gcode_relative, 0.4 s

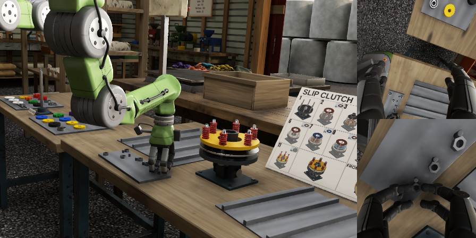R 465 -159 825, 0 0 -100, 94 35 0, 16, tips 18 -16 131, 18 16 131, -18 14 131, -18 -15 131. L 645 348 1035, 0 0 -100, 100 -3 0, 126, tips 19 74 147, 18 -74 147, -18 -74 146, -18 74 147. Base. Camera -482 -799 1250, 83 52 -22, 54 -84 6

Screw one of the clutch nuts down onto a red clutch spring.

T1 G91 G1 X0.0 Y0.0 Z0.0 A0.0 B0.0 C0.0 S0.0
T1 M100 (thumb) 0.0 14.2 -8.5
T1 M100 (index) 0.0 -19.9 -12.4
T1 M100 (middle) 0.0 -21.5 -12.7
T1 M100 (ring) 0.0 21.0 -12.8
